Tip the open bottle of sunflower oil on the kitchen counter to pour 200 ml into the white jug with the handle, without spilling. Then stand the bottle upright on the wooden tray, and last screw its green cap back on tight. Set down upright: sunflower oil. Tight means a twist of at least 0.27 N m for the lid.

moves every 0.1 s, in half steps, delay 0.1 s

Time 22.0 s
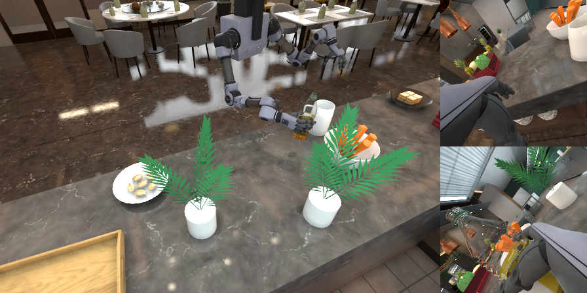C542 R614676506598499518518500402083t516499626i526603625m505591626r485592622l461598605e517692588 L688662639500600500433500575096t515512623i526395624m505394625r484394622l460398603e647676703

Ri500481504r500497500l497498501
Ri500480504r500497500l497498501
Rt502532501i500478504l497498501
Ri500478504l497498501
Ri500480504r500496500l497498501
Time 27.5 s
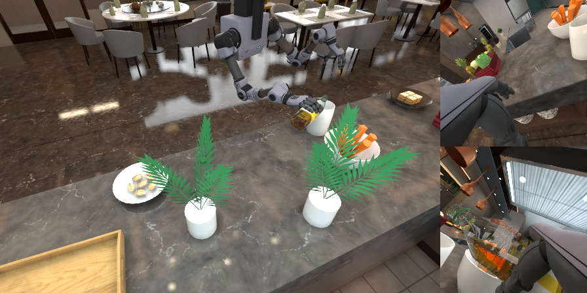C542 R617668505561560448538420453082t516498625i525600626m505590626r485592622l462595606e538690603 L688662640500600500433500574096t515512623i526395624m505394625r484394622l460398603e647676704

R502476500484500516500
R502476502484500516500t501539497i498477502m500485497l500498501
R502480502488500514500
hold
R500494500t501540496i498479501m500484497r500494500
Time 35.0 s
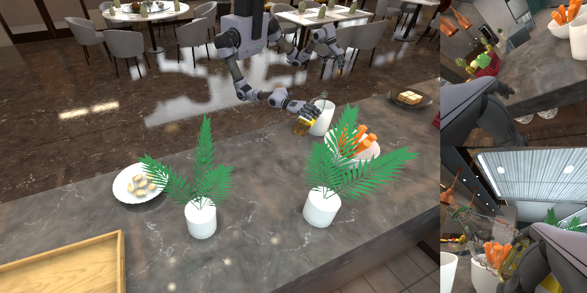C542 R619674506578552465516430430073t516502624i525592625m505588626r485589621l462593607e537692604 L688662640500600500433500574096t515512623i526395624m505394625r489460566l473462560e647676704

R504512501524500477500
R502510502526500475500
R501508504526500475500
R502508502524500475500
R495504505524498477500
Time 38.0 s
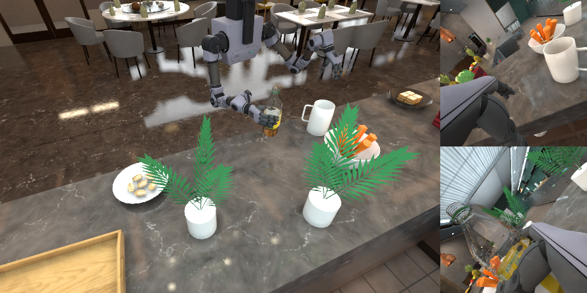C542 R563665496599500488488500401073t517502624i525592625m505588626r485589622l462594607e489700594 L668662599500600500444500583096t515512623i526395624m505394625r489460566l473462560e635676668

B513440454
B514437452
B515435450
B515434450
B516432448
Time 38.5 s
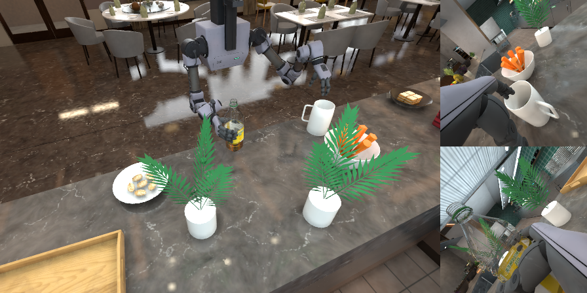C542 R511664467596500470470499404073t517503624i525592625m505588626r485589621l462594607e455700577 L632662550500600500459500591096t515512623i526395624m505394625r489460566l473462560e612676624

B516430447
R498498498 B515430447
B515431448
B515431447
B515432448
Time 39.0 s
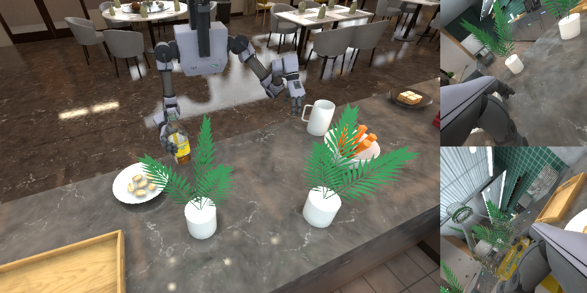C542 R446664446588500452452499412073t517503624i525592625m505588626r485589621l462594607e414700565 L582662503500600500478500598096t515512623i526395624m505394625r489460566l473462560e577676579

B515435451
B514438453
B514440455
B513443457
B512449461
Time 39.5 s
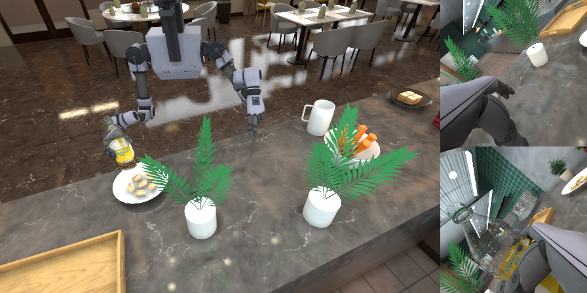C542 R383665438577500436436500423073t517503624i525592625m505588626r485589622l462594607e374700562 L527662469500600500497500600096t515512623i526395624m505394625r489460566l473462560e537676544

B511454464
B510459468
B509463471
B508468476
B507474481
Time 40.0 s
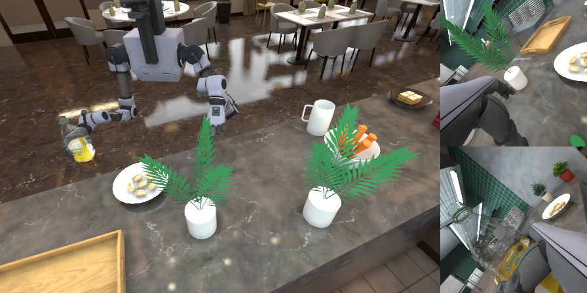C542 R338664440568500427427499432073t517503624i525592625m505588626r485589621l462594607e346700564 L485662452500600500510500599096t515512623i526395624m505394625r489460566l473462560e505676525

B505481486
B503487490
B502494495
hold
hold
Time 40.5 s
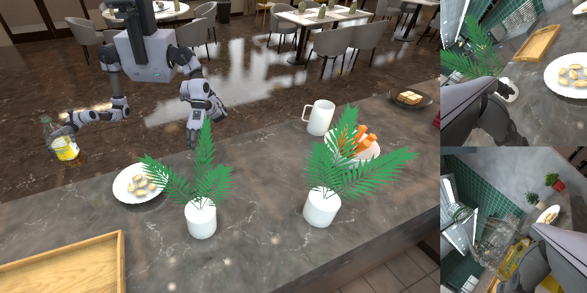C542 R321664442564500423423499436073t517503624i525592625m505588626r485589621l462594607e335700565 L468662447500600500515500599096t515512623i526395624m505394625r489460566l473462560e492676519

hold
hold
hold
hold
hold
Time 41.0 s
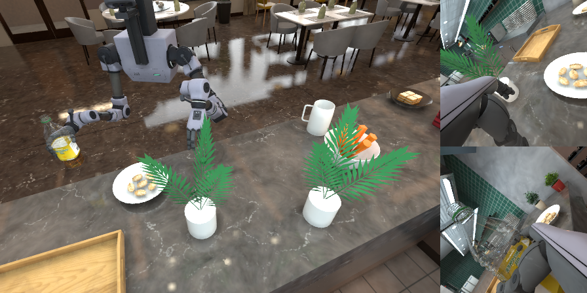C542 R322665442564500423423499436073t517503624i525592625m505588626r485589622l462594607e335700565 L469662446500600500515500599096t515512623i526395624m505394625r489460566l473462560e493676519

L504520515500502500500t500498501i500502501m500502500
L510542530t500495501i499505501m500506500
L518564545500502500500t500492501i499508501m500509500
L518580555500504500500t500490501i499509500m500510500
L512586556500506500500t500490500i499509500m500510500
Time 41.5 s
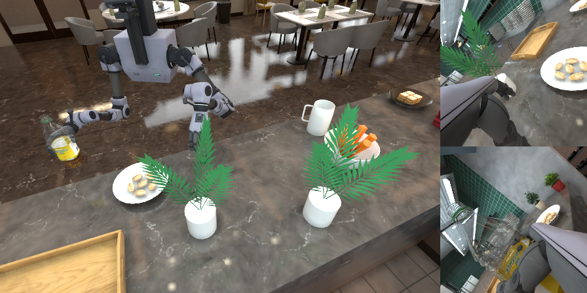C542 R322664442564500423423499436073t517503624i525592625m505588626r485589622l462594607e335700565 L471668451500600500516500599095t515508624i525399626m505398625r489460566l473462559e505674532

L505588549t500490500i499510500m500510500
L500592542t500496500i500501500m500501500
L497592538t500489500i500505500m500506500r500500499l500500499
L496572530500500502500t500499500i500501500m500502500r500499500l500501500
L497542518t500497500i500504500m500505500r500500501l500500501
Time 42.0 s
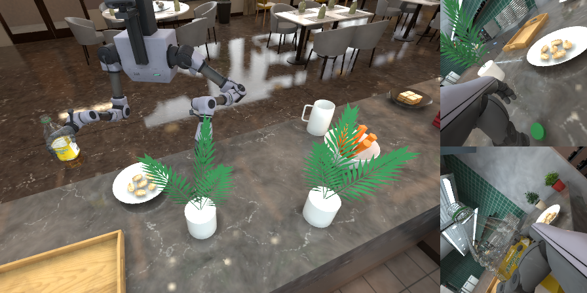C542 R322665442564500423423499436073t517503624i525592625m505588626r485589622l462594607e335700565 L473695466501600500519500598067t515493625i524411626m505411625r489460566l473462559e519667558

L501518506t500494500m500503500r500500501l500500501
Lt501480498i499509500m500509499r500500497l500500498
Rt502543494i498478500l501497501 Lt500501500i500501500m500501500r500500499l500500499
Li500499500m500498500
Lr500500502l500500501
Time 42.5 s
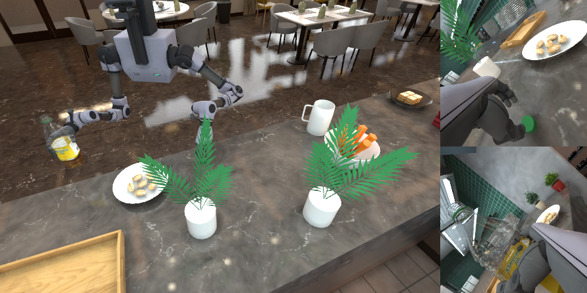C542 R322665442564500423423499436073t517503624i525592625m505588626r485589621l462593607e335700565 L473701468500600500519500598046t516480624i524419626m505419625r489460564l473463558e517670562

Rl502492503 Lr500500501
L500504498t500499500i500502500m500502500
Rl500497501 L500518498t500495500i500501500
L500534498t500499500i500499500m500501500
L500546498i500500499
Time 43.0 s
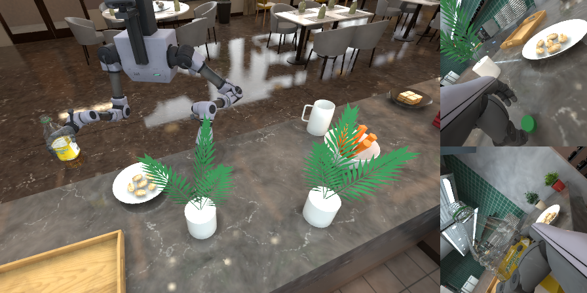C542 R322665442564500423423499436073t517502624i525592625m505588626r485589622l462592608e335700565 L473701468500600500519500598057t515489625i524417626m505417625r489460566l473463559e515672563

L502550498t500501500i500502500m500501500
L502548498
L500542498
L500528498500502500500
L500514500
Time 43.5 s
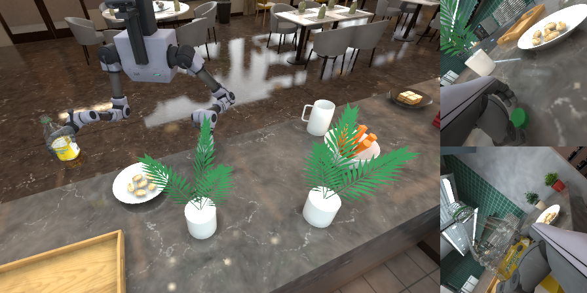C542 R322665442564500423423499436073t517502624i525592625m505588626r485589622l462593608e335700565 L473715467500600500519500598055t515488625i524418626m505418625r489460566l473463559e504682567

Rt500543494 L502506500
hold
hold
Lt500498500i500503500m500503500
Lt500496500i500505500m500505500
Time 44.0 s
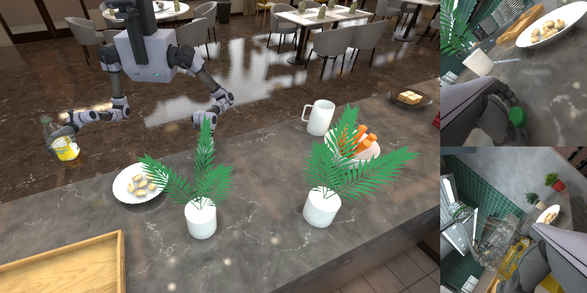C542 R322665442564500423423499436073t517502624i525592625m505588626r485589622l462593608e335700565 L473716467500600500520500598055t515488625i524419626m505418625r489460566l473463559e503683568

Lm500505500
Lt500495500i500505500m500505500
Li500505500m500505500
Lt500496500i499506500m500505500
Lt500495500i499506500m500505500
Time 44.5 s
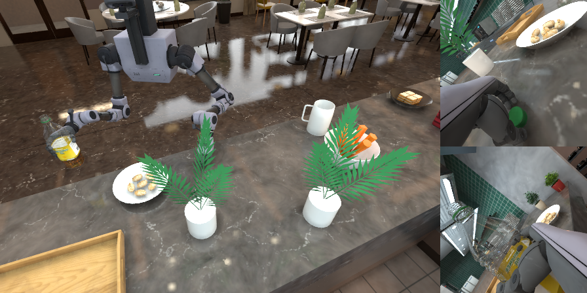C542 R322665442564500423423499436073t517502624i525592625m505588626r485589622l462593608e335700565 L473716467500600500520500598047t515486625i523422626m505426625r489460566l473463559e503683568

Li499507499m500505500
Lt500495499i499507499m500505500
Lt500494500i499506500m500505500
Li500504500m500505500
Lt500494500i500505500m500505500
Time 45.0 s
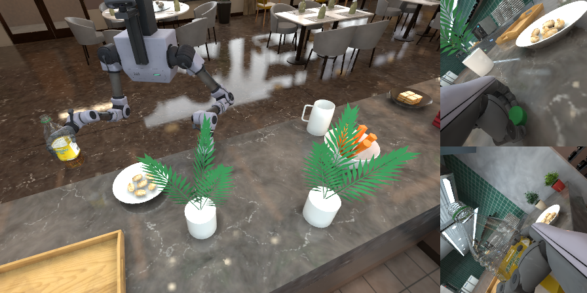C542 R322665442564500423423499436073t517502624i525592625m505588626r485589622l462593608e335700565 L474717468500600500520500598035t515482624i523430625m505433625r489460566l473463559e503683567

Lt500499500i499506500m500499500
Li500505500
Lt500490498i500502499m500504498r500500499
Lt501481496i500505498m500509497r500500497l500500498
Lt502475494i499509497m500511496
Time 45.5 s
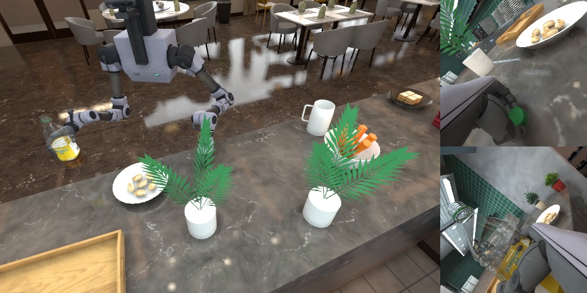C542 R322665442564500423423499436072t517502624i525592625m505588626r485589622l462593608e335700565 L473716467500600500520500598032t515482625i522435626m505435625r489460566l473463559e503683567

Li499510497r500500497l500500497
Lr500500497
Lr500500497l500500498
Li499510497r500500497l500500498
hold
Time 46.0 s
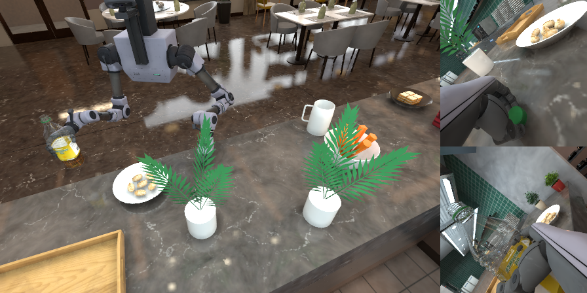C542 R322665442564500423423499436072t517502624i525592625m505588626r485589622l462593608e335700565 L473717467500600500520500598029t515479624i522434625m505436625r489460561l473463556e503683568

Lt502478495r500499497l500499498
R505498497500498500500 L500492500
R518498488500492500500 L500470502500498500500
R534496477500486500500 L495442495r500499499l500499498
R547496468500482502500 L484420486
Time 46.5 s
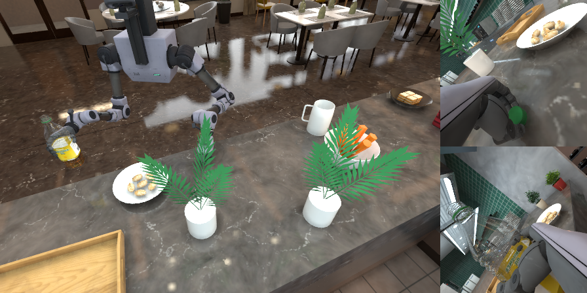C542 R324665441566500425425499434072t517502624i525592625m505588626r485589622l462593608e336699564 L473714468500600500519500598029t515479624i522434625m505436625r488459557l473462553e506681567

R552496465502480502500 L470414471
R547494466502482502500 L454420457
R539496471500484502500 L441434447r500499499l500499499
R536496475500484502500 L434440442500502500500
R538498475502484502500 L430442439
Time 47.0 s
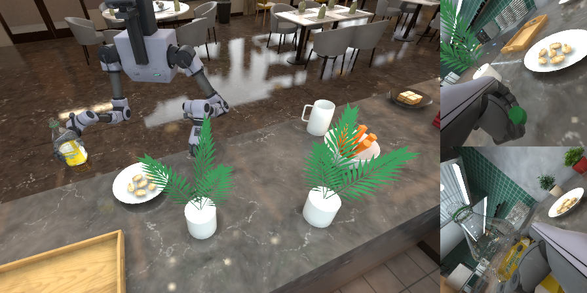C542 R336664434577501436436499423072t517502624i525592625m505588626r485589622l462593608e340697554 L466695460500600500519500598029t515479624i522434625m505436625r488458556l472461551e490690547

R538498473502484502500 L430442439
R536496473500484502500 L432444442
R538496475500484502500 L432444442500502498500
R538498477502486500500 L432444440
R538498475502486500500 L432442440500502500500
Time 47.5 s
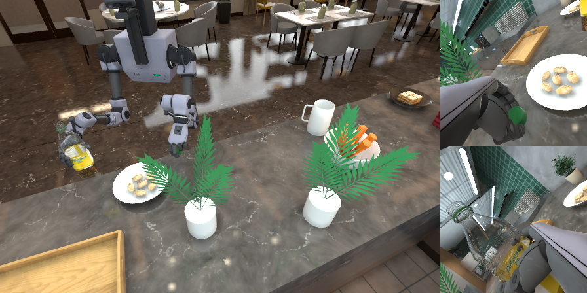C542 R348663427586502449449498414072t517502624i525592625m505588626r485589622l462593608e342694546 L445677443500600500520500598029t515479624i522434625m505436625r488457555l472460551e449689519

R540496473500484502500 L436442440500502500500
R550498473500482502500 L440438443
R561498472502480502500 L442434443498502500500
R575496470502474502500 L447426444
R587496468500472502500 L457422447498502500500
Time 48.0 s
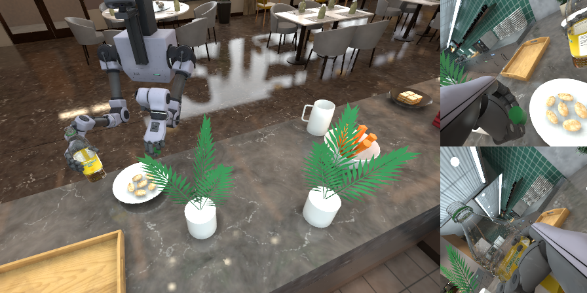C542 R362663420593503464464498407073t517502624i525592625m505588626r485589622l462593608e346689536 L428660427500600500522500598029t515479624i522434625m505436625r488457555l472460551e428671502

R598496468499472504500 L462418452500504500500
R599496470501470504500 L468420457
R599498472502470502500 L470422457498502502500
R589498474500474502500 L473430462498504502500
R563498481500482502500 L482450473
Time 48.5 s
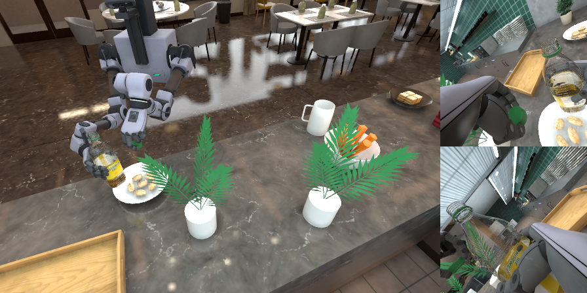C542 R386663414599505488488498401073t517502624i525592625m505588626r485589622l462593608e353677522 L418641415500600501524499597029t515479624i522434625m505436625r488457555l472460551e422649490

R536498489502490502500 L490470484
R512500498502496502500 L495490495
hold
R500498500500500502500
R500498498
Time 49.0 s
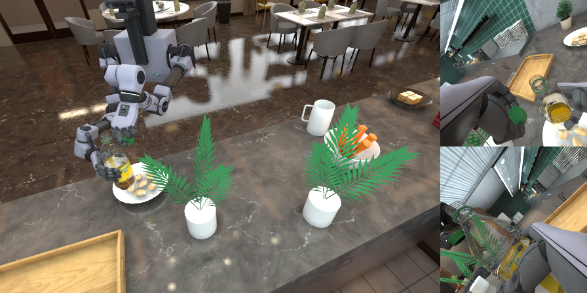C542 R398663411600506501501498400073t517502624i525592625m505588626r485589622l462593608e355671516 L414631410500600500526500597029t515479624i522434625m505436625r488457555l472460551e422641486

hold
hold
B504501499
B514502498
B526503497
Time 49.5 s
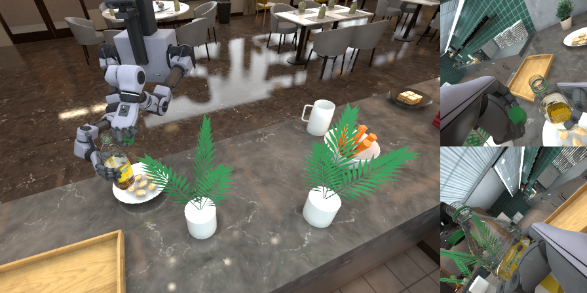C542 R398663411600506501501498400073t517502624i525592625m505588626r485589622l462593608e355671516 L414631410500600500526500597029t515479624i522434625m505436625r488457555l472460551e422641486

B537504495
Rt499543494l500498501 B546505494
B554505493
B561506492
B564507492
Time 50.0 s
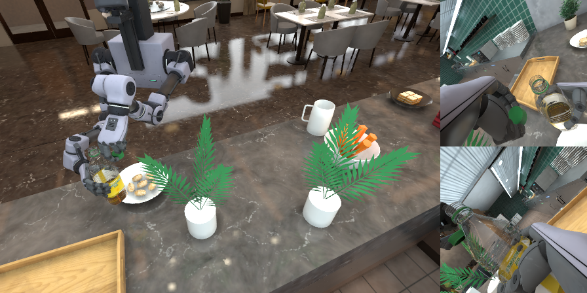C542 R394663393600506499499498400072t515502624i525592625m505588626r485589622l462594607e352671495 L411631391500600500527500596029t515479624i522434625m505436625r488457555l472460551e419641464

Rt502543494l500498501 B565507492
B564507491
B561506491
B556506493
Rt504543494l500498501 B549505494
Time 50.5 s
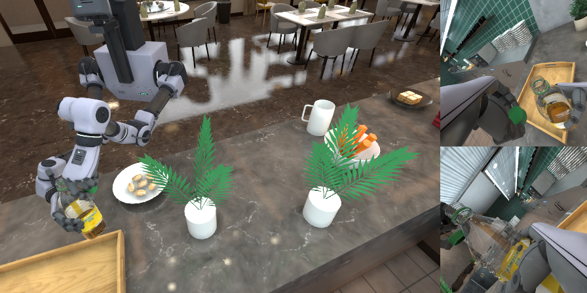C542 R385662354600506495495497400072t514503624i525592625m505589626r485590621l462594607e348671462 L402631352500600500531500595029t515479624i522434625m505436625r488457555l472460551e413641429

B540504495
B529503496
B518502497
B508501499
Lt503478495i499511497m500511496
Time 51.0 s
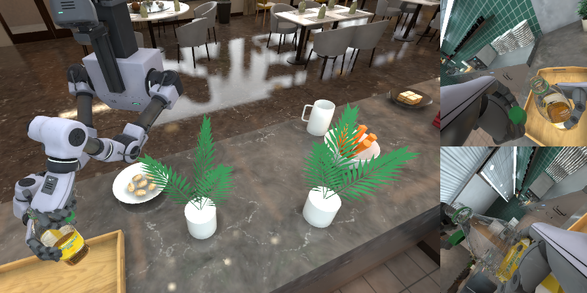C542 R380662334600506494494497400072t515503624i525592625m505589626r485590621l462594607e344671443 L396631332500600500533500595029t515479624i522434625m505436625r488457555l472460551e409641408

hold
hold
hold
hold
hold
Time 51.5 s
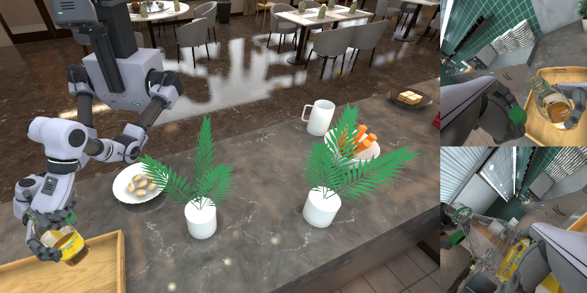C542 R380663334600506494494498400072t515503624i525592625m505589626r485590621l462594607e344671443 L397631332500600500533500595029t516479625i522434625m505436625r488457555l472460551e409641408

hold
R505510497
R509522493498500498500t504543494l499498501
R513534492496500497500
R512542490496500497500
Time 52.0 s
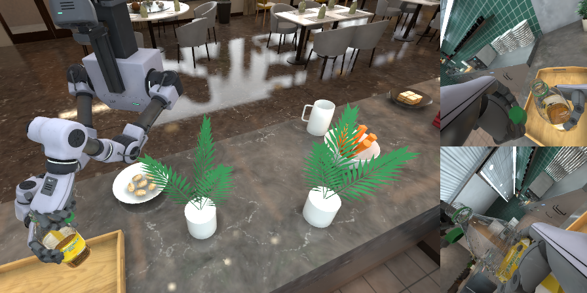C542 R381665333600505494494497400072t516503624i525592625m505589626r485590621l462594607e344670442 L397631332500600500533500595029t516479625i522434625m505436625r488457555l472460551e409641408

R509550491t504543494l499498501
R505550495
R500550498
R498546500
R500538500
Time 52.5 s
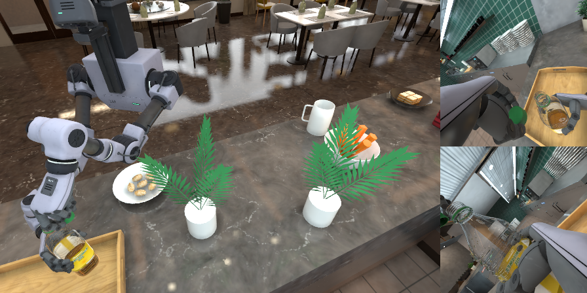C542 R384677332600504494494496400072t517503624i525592625m505588626r485589622l462594607e341668440 L397631332500600500533500595029t516479625i522434625m505436625r488457555l472460551e409641408

R500532498
R500520498
R498512498
hold
hold
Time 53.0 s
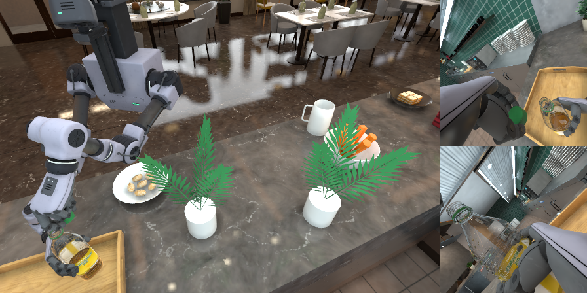C542 R383686332600504494494496400072t517503624i525592625m505588626r485589622l462594607e339666438 L397631332500600500533500595029t516479625i522434625m505436625r488457555l472460551e409641408

hold
hold
hold
R502498498
Lt501478495
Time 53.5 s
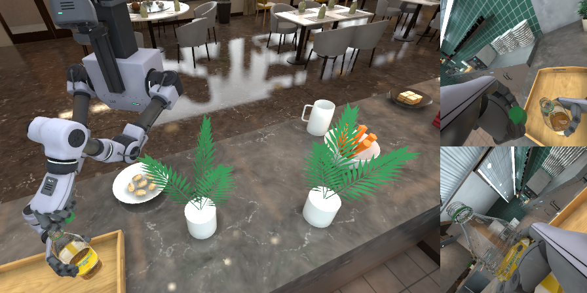C542 R383686332600504494494496400072t517503624i525592625m505588626r485589622l462594607e339666438 L397631332500600500533500595029t516479625i522434625m505436625r488457555l472460551e409641408

R502498500
hold
hold
R500500498
R500502498
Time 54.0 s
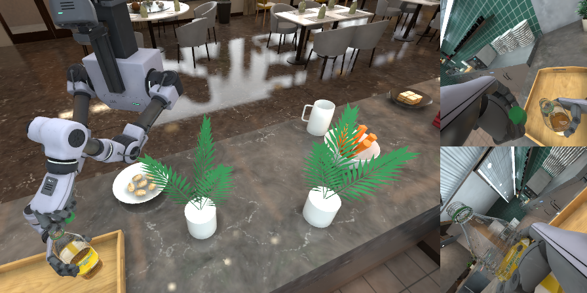C542 R384686332600504494494496400072t517503624i525592625m505588626r485589622l462594607e339666438 L397631332500600500533500595029t515479625i522435625m505436625r488457555l472460551e409641408

R498504498498500500500
R498506498t502543494l500498501
R500498500
hold
hold
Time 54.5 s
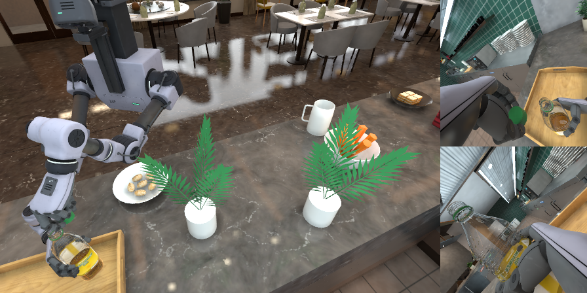C542 R384686332600504494494495400072t518502624i525592625m505588626r485589622l462593608e339665438 L396631332500600500533500595029t515479625i522435625m505436625r488457555l472460551e409641408

hold
hold
Rt500543494l500498501
hold
L494510499
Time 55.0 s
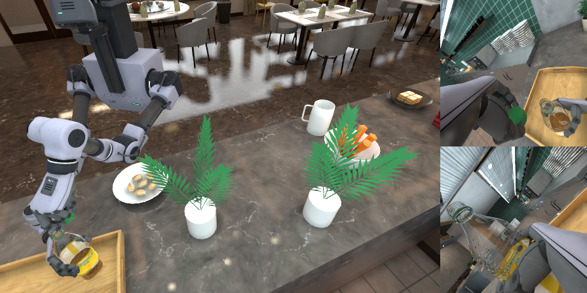C542 R384686332600504494494495400072t517503624i525592625m505588626r485589622l462593607e339666438 L397631332500600500533500595029t515479625i522435625m505436625r488457555l472460551e409641408

L484524498
L470540498
L456548498
L448542497
L446526496
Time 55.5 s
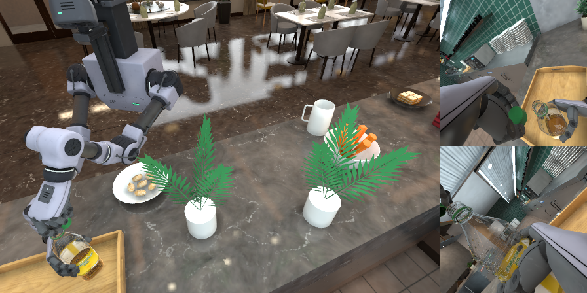C542 R384686332600504494494495400072t516503624i525592625m505588626r485589622l462594607e339666438 L390639331500600500533500595029t515479625i522435625m505436625r488457555l472460551e406645411

L456512498
L470504498
L484502498
hold
hold
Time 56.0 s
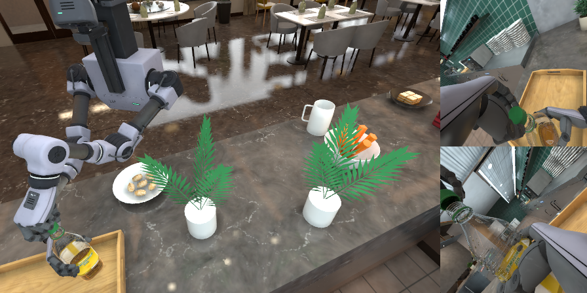C542 R384686332600504494494495400072t516503624i525592625m505588626r485589622l462594607e339666438 L380643331500600500533500595029t515479625i522435625m505436625r488457555l472460551e400645414

L500500500
L498504502
L497508504t503478495m500511495
L497510504
L498508502
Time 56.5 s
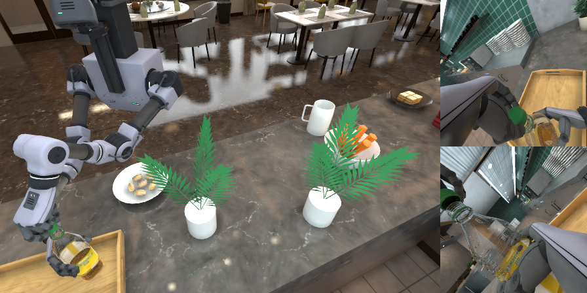C542 R384686332600504494494495400072t516503624i525592625m505588626r485589622l462594607e339666438 L380644331500600500533500595029t515479625i522435625m505436625r488457555l472460551e400645415

hold
hold
hold
L502500500
L506502501
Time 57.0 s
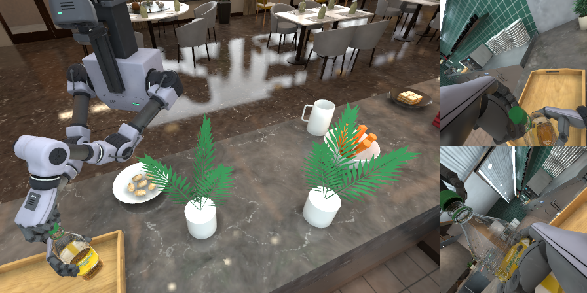C542 R384686332600504494494495400072t516503624i525592625m505588626r485589622l462594607e339666438 L379645331500600500533500595029t516479625i522435625m505437625r488457555l472460551e399646415

L506504501
L504506501
L502508500
L500510500
L500512500
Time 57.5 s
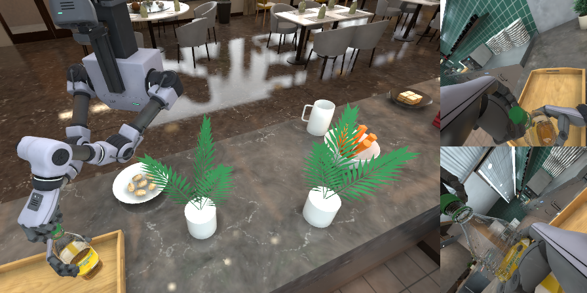C542 R384686332600504494494495400072t516503624i525592625m505588626r485589622l462594607e339666438 L380646332500600500533500595029t516479625i522435625m505437625r488457555l472460551e400647416

L500510500
L500510500
L500512498
L500512500
L500500500
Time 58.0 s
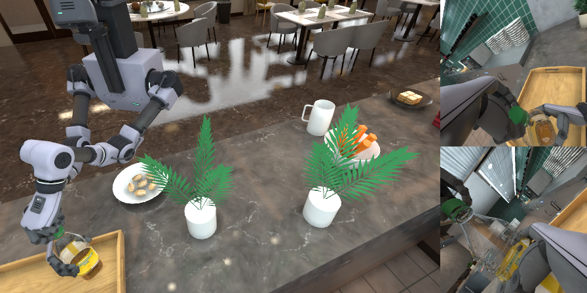C542 R384686332600504494494495400072t516503624i525592625m505588626r485589622l462594607e339666438 L380649332500600500533500595029t516479625i522435625m505437625r488457555l472460551e400649417

Rt502543494
hold
L500500500
hold
hold
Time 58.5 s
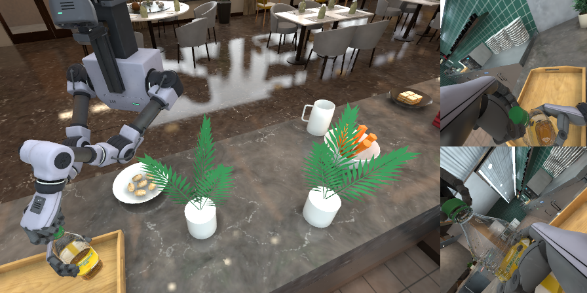C542 R384686332600503494494495400072t516503624i525592625m505588626r485589622l462594607e339666438 L380649332500600500533500595029t516479625i522435625m505437625r488457555l472460551e400649417

L500500500500524500500t501474493i499513496m500513495
L498500502500552500500t503462486i499519493m500518491r500500501
L500500502500568500500t503460485i498520493m500519491
L500500502500580500500
L500500502500586500500
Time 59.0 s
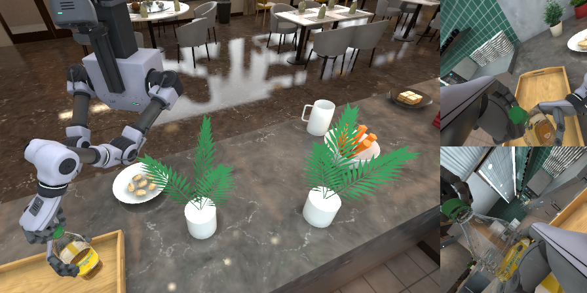C542 R384686332600503493494495400072t516503624i525592625m505588626r485589622l462594607e339666438 L380649332500600500561500579028t515479624i522435625m505437625r488457556l472460551e405648413

L500502502502586500500
L500502502502586500500
L500502502502584500500
L501500504502574502500
L502500502502560502500
